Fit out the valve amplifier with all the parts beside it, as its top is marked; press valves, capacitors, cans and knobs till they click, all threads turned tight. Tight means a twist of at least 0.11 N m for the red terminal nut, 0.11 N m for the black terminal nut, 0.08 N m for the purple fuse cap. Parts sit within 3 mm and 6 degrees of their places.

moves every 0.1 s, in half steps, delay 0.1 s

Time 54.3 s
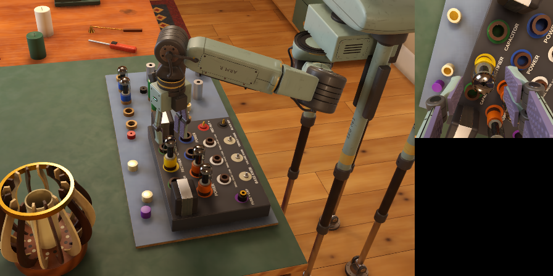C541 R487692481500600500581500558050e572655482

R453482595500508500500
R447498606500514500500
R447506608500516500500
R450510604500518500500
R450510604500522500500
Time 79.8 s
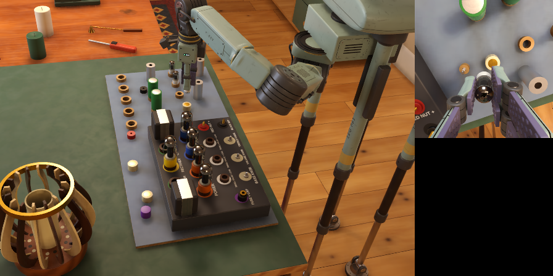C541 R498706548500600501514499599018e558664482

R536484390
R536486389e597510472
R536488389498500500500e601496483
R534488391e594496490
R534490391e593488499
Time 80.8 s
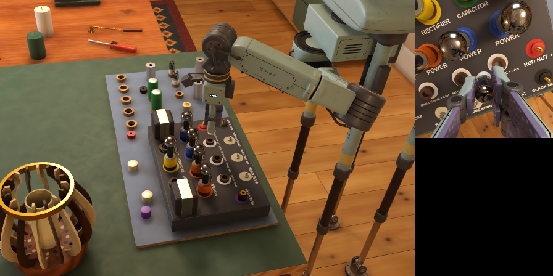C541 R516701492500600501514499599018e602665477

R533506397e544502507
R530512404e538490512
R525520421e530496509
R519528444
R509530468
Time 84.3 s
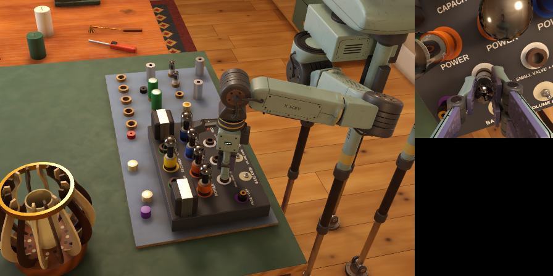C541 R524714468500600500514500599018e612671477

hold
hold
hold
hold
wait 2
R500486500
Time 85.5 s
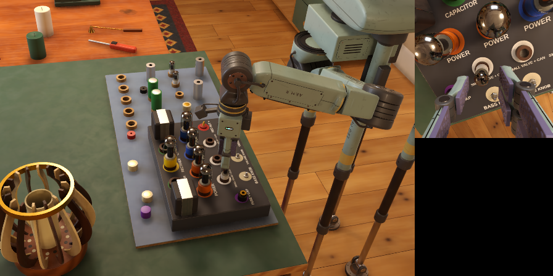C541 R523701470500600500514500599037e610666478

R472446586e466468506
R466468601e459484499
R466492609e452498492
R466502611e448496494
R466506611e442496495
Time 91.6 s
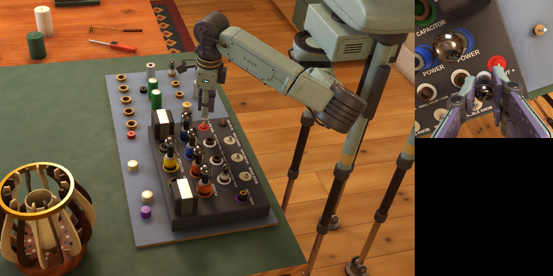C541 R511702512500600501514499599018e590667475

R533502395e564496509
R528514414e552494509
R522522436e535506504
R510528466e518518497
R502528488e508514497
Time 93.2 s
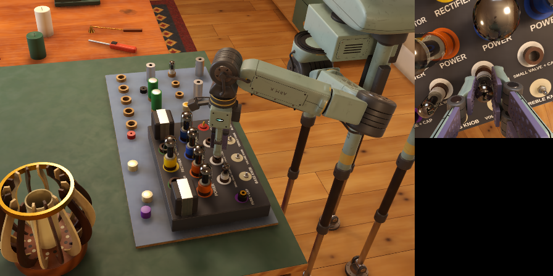C541 R519711486500600500514500599018e607670476

R500510500
R500514500
R500516500
R500520500
R500522500
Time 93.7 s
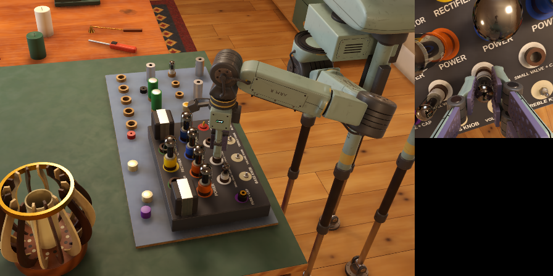C541 R519712486500600500514500599018e607671476

R500524500
R500520500
R500522500
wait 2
R500512500
R500504500
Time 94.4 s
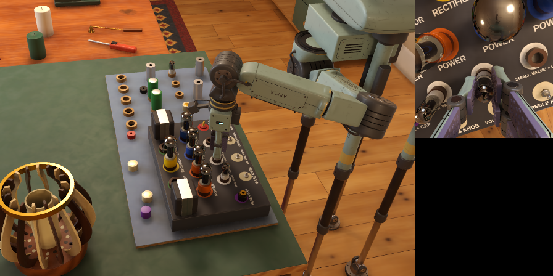C541 R519713486500600499514501599018e607671476

R500500500
R500498500
R500496500
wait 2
R500496500500500500512
hold
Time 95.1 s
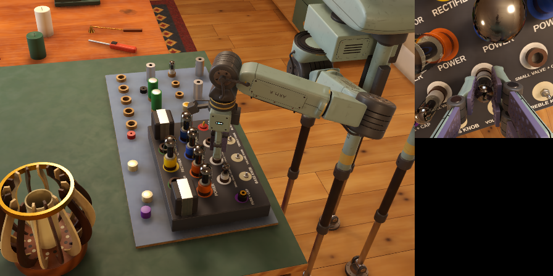C541 R519713486500600500514500599018e607671476

hold
hold
hold
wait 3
R500488500
R500472500500500500507
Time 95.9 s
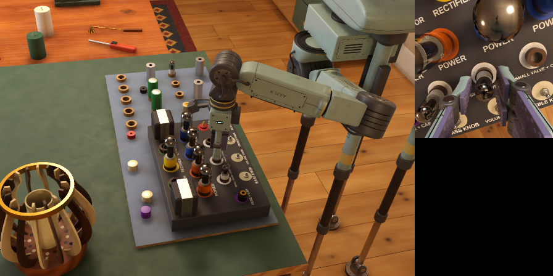C541 R519713486500600500514500599030e607671476

R500450502
R497432509
R492418526
R484418547
R476436573e457464507
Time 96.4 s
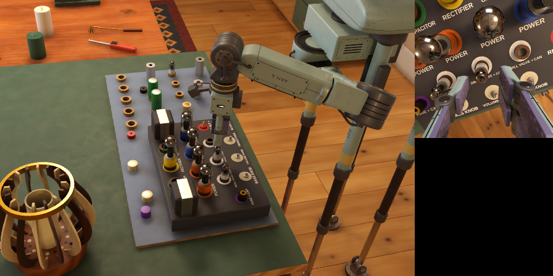C541 R518699488500600500514500599037e604664478

R469462594e443480501
R469490603e439492498
R467506605
R466512609
R465516607
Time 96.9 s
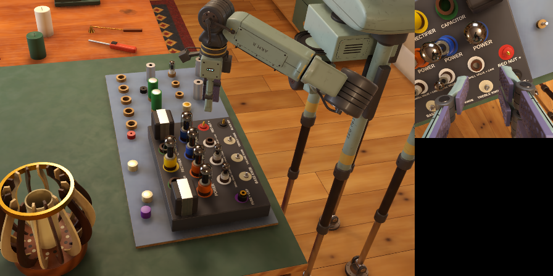C541 R510691514500600499514501599037e587656480

R465518605
R465520607e413500511
R465518607e404512510
R465518607e393520516
R467518605e401506529
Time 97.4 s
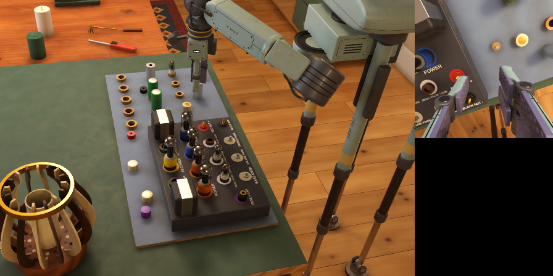C541 R502695539500600499514501599037e570654483

R467518605e400510535
R465518607e398512543
R465518605e403510551
R465518607e400520557
R465518607e405516565
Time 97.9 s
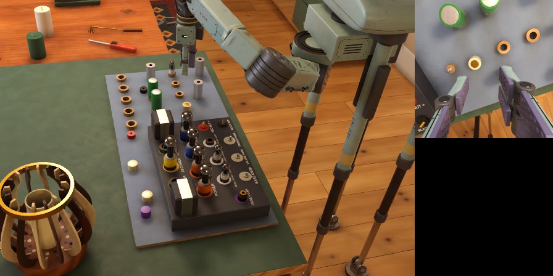C541 R494699566501600499514501599037e544656494

R465520607e417506573
R465520605
R468522599e431514574
R471524592e433532570
R476530575e447532558
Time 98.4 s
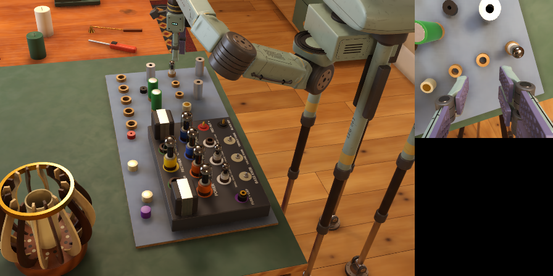C541 R485704593501600499514501599037e522658513

R481534554
R489530528
R496528511
R500516500
hold
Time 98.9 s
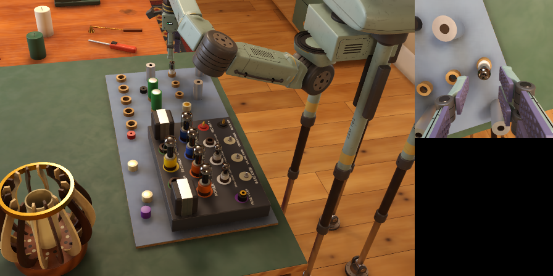C541 R481713606500600499514500599037e514664522

hold
hold
R500512500
R500526502
R500538502
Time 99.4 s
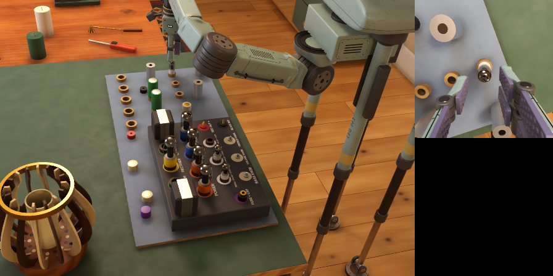C541 R481714605500600500514500599037e514664522

R500542500
R500538500
R500532500
R500524500
R500516500500500500463
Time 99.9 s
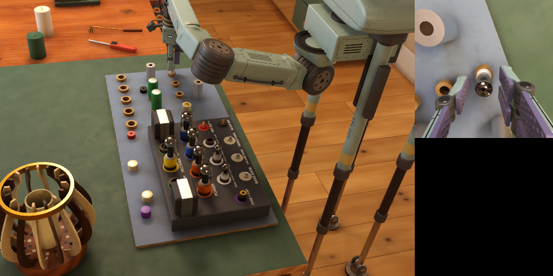C541 R481724606500600500514500599037e512668521

R500508500
R500504500
hold
hold
hold
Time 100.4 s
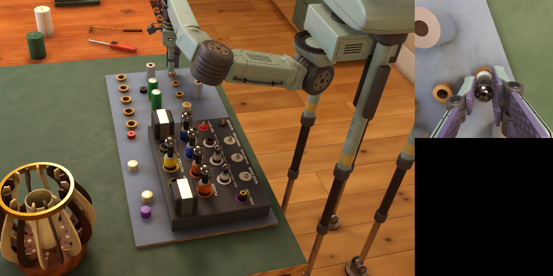C541 R481725606500600500514500599019e512669521

hold
hold
R500486500
R501472496
R507458479
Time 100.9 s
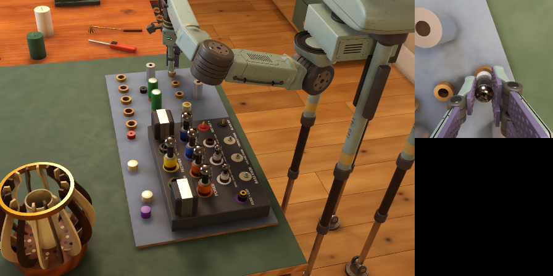C541 R481724605500600500514500599018e512669521

R515454455
R524456423
R532464403
R535470393e567504414
R536472390e571508417
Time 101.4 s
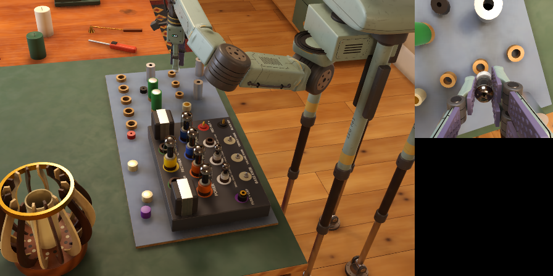C541 R488712586499600500514500599018e525665505

R536476389e578514418
R536478389
R536480387
R536480387e599500437
R538482388e608490445
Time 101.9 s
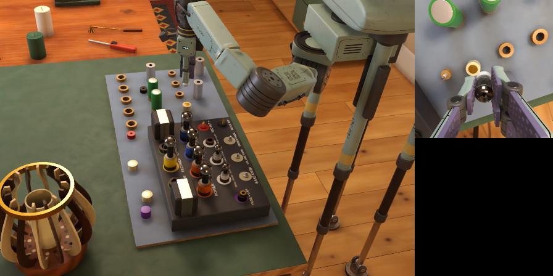C541 R496707560500600500514500599018e542668489

R536482389e610494453
R538484386e616488464
R536484387e609494472
R536486387e608492480
R534490391e601496487
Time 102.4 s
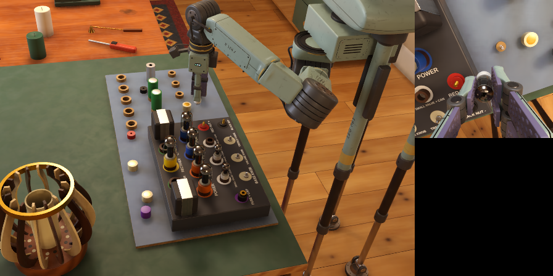C541 R506702529500600500514500599018e576666476

R535496393e594500492
R534502399e587494500
R529514416e571502500
R518524440e546512498
R510530466e524518496
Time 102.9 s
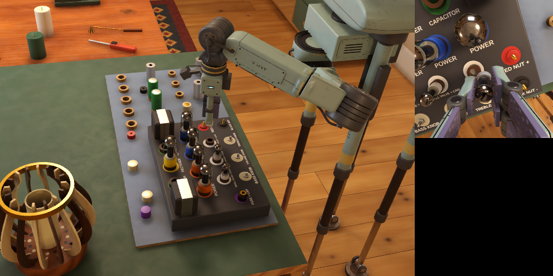C541 R514704507500600500514500599018e594666476

R504526485
R502516498
hold
hold
hold
R498510500
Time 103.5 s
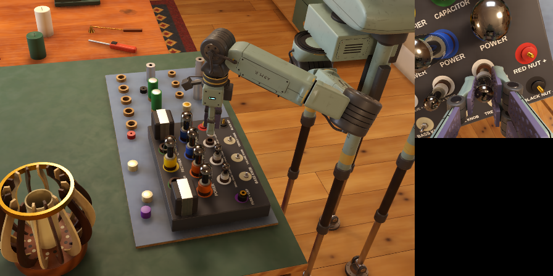C541 R514708504500600500514500599018e597669475

R498518500
R500518500
R500510500
R500508500
R500508500
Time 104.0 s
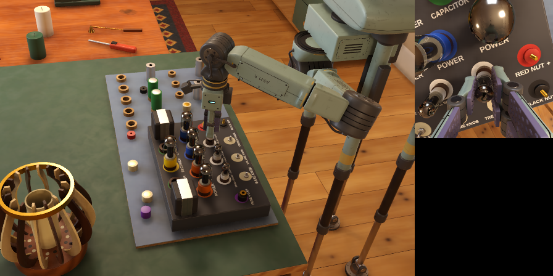C541 R514711504500600500514500599018e597671474

R500508500
R500512500
R500514500
R500516500
R500520500
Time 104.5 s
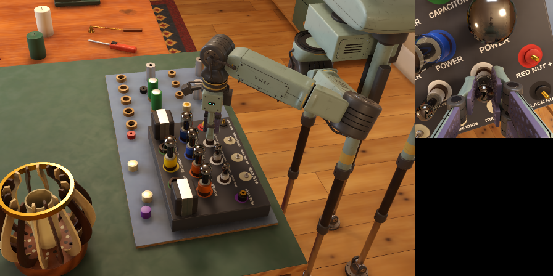C541 R514712504500600500514500599018e597671474

R500522500
R500524500
R500522500
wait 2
R500514500
R500504500
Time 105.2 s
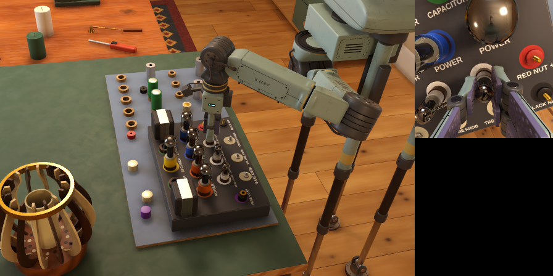C541 R514713504500600499514501599018e597672474

R500500500
R500498500
hold
hold
R500496500500500500512
hold
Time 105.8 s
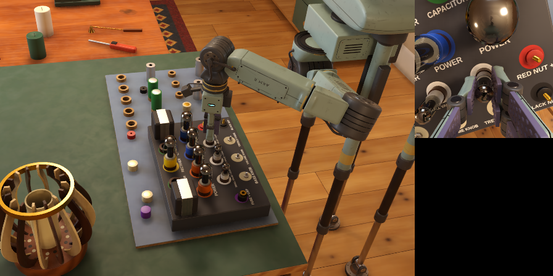C541 R514713504500600500514500599018e597671474

hold
hold
R500502500
hold
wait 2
R500486500
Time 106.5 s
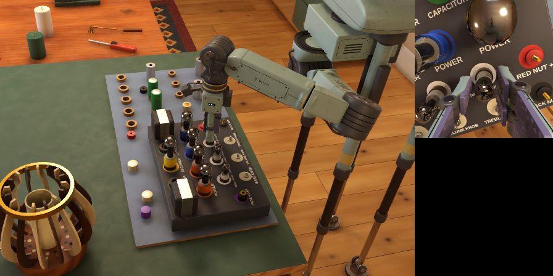C541 R514713504500600500514500599030e597671474

R500468500500500500520
R496446503500502500500
R491430510500506500500
R476422528500512500500
R460426549500518500500
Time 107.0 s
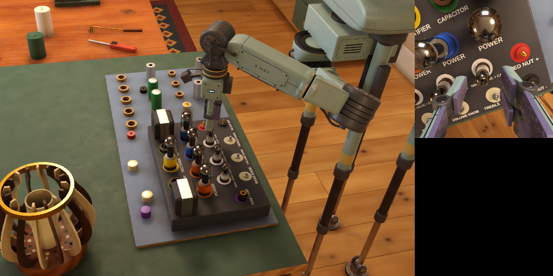C541 R512699506500600500518500598049e593664476

R443448568500526500500
R434476576500532500500
R434500576500538500500
R437510573500540500500
R444516566500540500500
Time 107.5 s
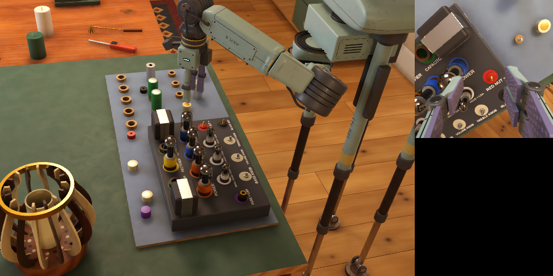C541 R497693524500600499545500589050e571659480

R444520566502540500500
R439524571502538502500
R435528574500536502500
R436532576500532502500
R438536575500526502500
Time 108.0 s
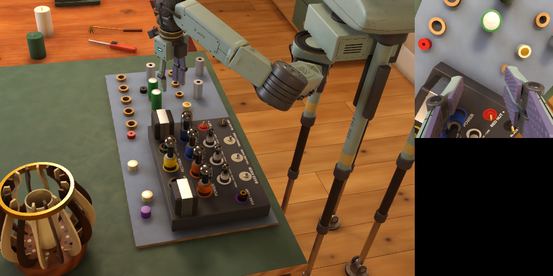C541 R481699543501600500572500570050e549661488

R446538564500516502500
R459536547500508502500
R478534526500504502500
R491528510
R498518500
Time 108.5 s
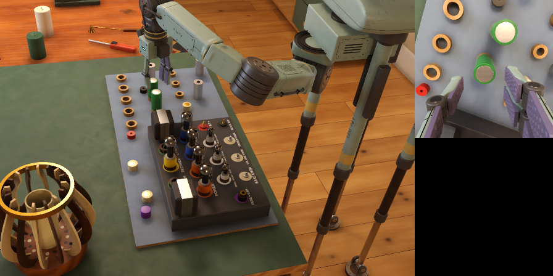C541 R472708553500600499577500563050e537664493

hold
hold
hold
R502512502
R502526502
R502540502
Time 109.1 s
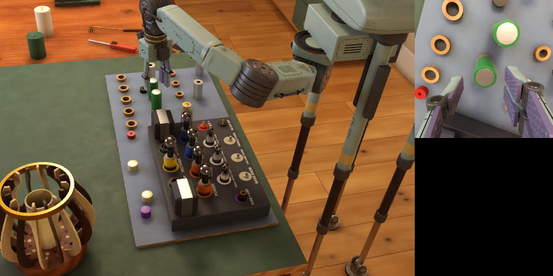C541 R472709553500600500577500563050e538665493

R500544500
R500540500
R500534498
R500524500
R502516500500502500460
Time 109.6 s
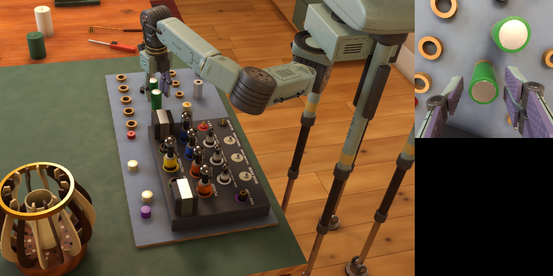C541 R473720554500600500577500563050e537669491

R500510500500502500460
R500506500500500500460
R500502500500500500460
R500500500500500500461
R500500500
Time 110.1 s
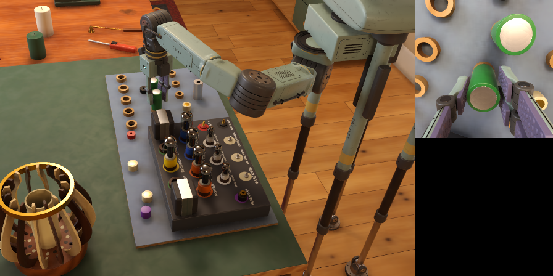C541 R473722554500600500578500563032e537671491

hold
hold
hold
R500486500
R500468498
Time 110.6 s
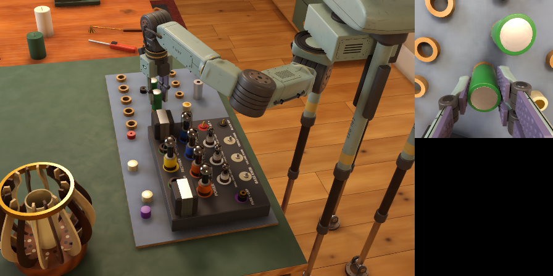C541 R473722554500600500578500563031e537670491

R501444492
R505426483
R509414460
R514414439
R518420416
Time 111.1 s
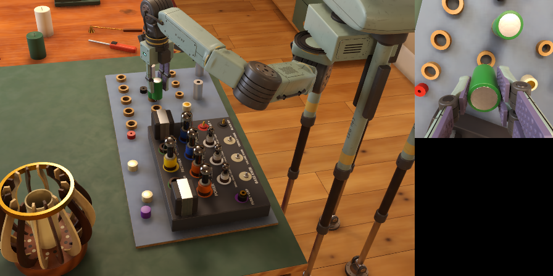C541 R474708550499600500578501563031e540665491

R520432403
R521446397500500498500
R523454393
R524460389
R524466389
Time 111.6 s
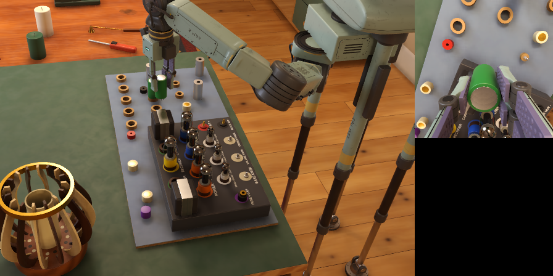C541 R479690523500600501578500563031e556661484

R526470386
R524472387e552478493
R524472387e548474498
R525470384
R526476388
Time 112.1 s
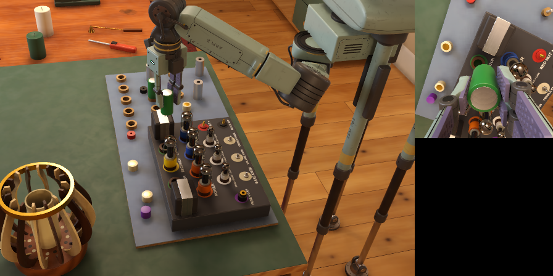C541 R485682496500600501578500563031e566658482

R525480384
R522504391
R520534401
R514572427
R509590454e532526483
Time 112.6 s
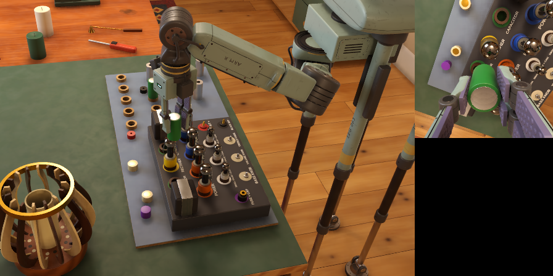C541 R491682468500600501578499563031e571660480

R504592475e532522486
R502574489
R502554498
R500536500
R500516500
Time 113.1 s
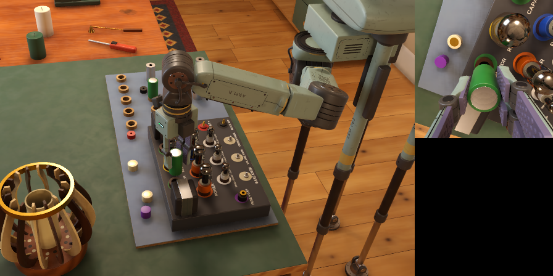C541 R492701461500600500578500563031e577667476

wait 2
R500500502
hold
R500504500
R500512500
R500518502
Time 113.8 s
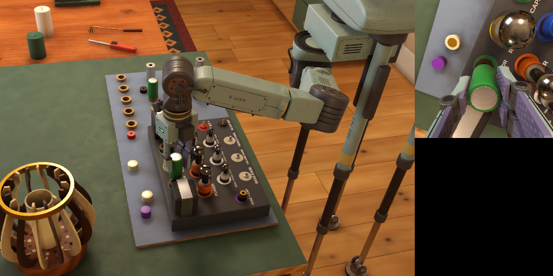C541 R493704461500600500578500563031e578668475

R500514502
R500508500
R500508500
R500510500
R500510500
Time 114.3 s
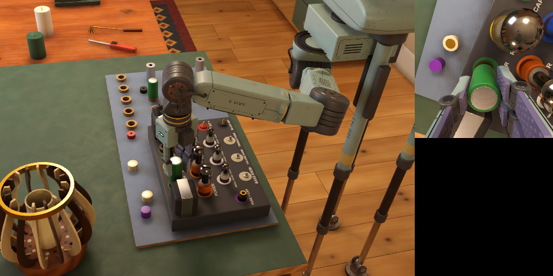C541 R492707461500600500578500563031e579670475

R500512500
R500516500
R500520500
R500522500
R500526500
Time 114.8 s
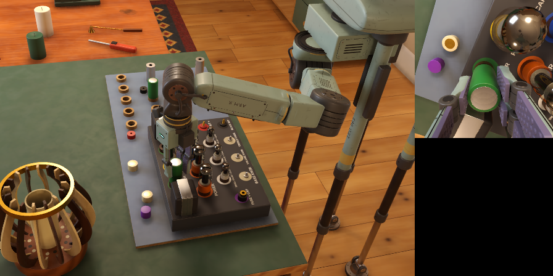C541 R493708461500600499578501563031e579670475

R500530500
R500532500
hold
hold
R500514500
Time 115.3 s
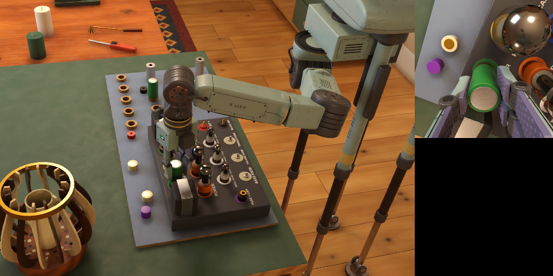C541 R493710461499600499578501563031e579671474

R500504500
R500500500
R500498500
R500496500
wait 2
R500496500500500500511
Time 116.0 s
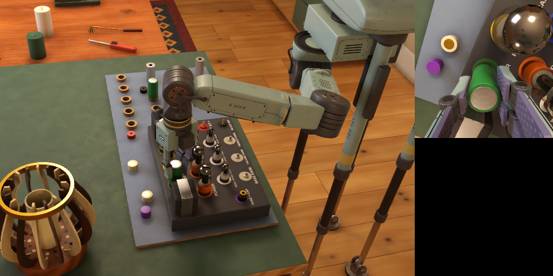C541 R493710461500600500578500563031e579671474

hold
R500498500
hold
hold
hold
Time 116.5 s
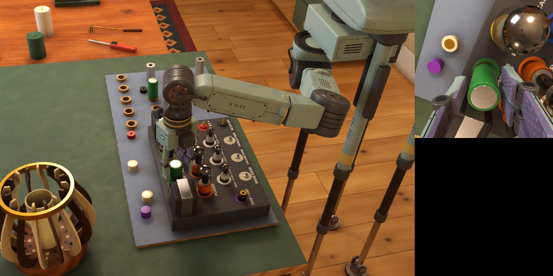C541 R493709461500600500578500563042e579671474

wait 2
R500488500
R500470500500500500507
R500448502
R499432504500502500500
R495416519500504500500
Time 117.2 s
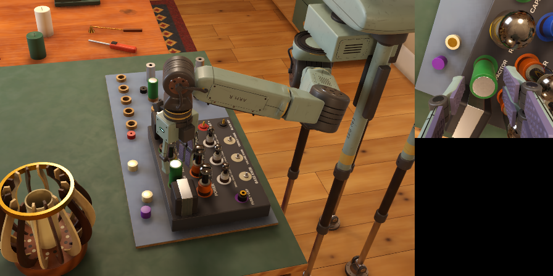C541 R492700462500600500578501563049e578666476

R492412538500506498500
R485424565500510500500
R478450589500512500500
R475476604500516500500
R474496612502520500500
